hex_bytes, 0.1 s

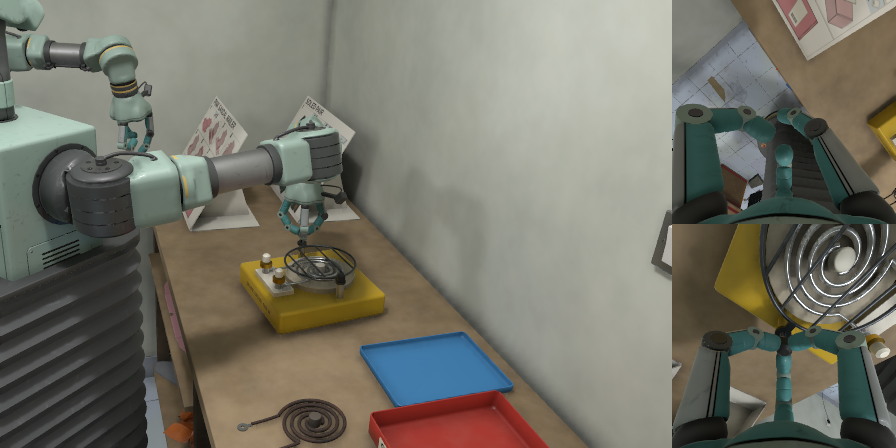R -27 644 1396, 0 100 0, -82 0 -57, 11, tips 0 -13 131, 12 7 131, -13 7 131. L -435 517 1553, 13 97 22, 95 -18 23, 10, tips 0 -1 147, 16 -9 108, -17 -9 108. Base. Camera 756, 3 40 92, 100 -8 0

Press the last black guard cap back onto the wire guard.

800800800800800800FFF800800800800800800800800800800800800800800800EE6800800800800800800800800800800800800
